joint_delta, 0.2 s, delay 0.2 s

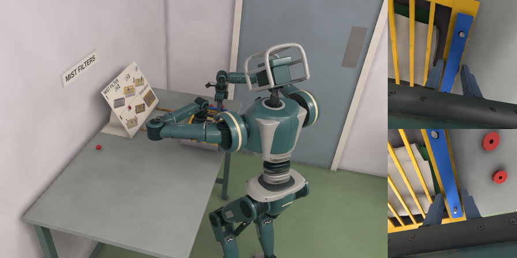R joints 91 17 -94 72 -89 87 10, 539 -64 55, 0 0 -100, 71 -70 0, 33. L joints 83 55 -86 131 -94 92 -59, 332 189 52, -1 1 -100, -71 71 1, 33. Torso joints 363. Base. Camera -978 972 1171, 71 -41 -57, -48 -88 2

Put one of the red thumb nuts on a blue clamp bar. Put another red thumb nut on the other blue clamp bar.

R530500517492520534459513 L532532539493559524515513
